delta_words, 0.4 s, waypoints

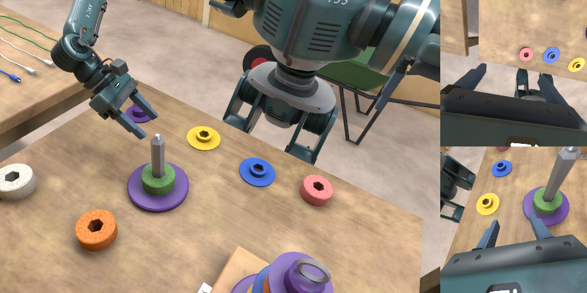R -110 469 513, 71 69 -15, -21 0 -98, 63. L 372 264 375, 0 100 0, -86 0 50, 110. Base. Camera 567, 10 71 70, 99 -14 0

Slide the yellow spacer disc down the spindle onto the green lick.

R right 71 down 12 away 57 tipaway 1 ccw 6 tipleft 3 L right 0 B500500500
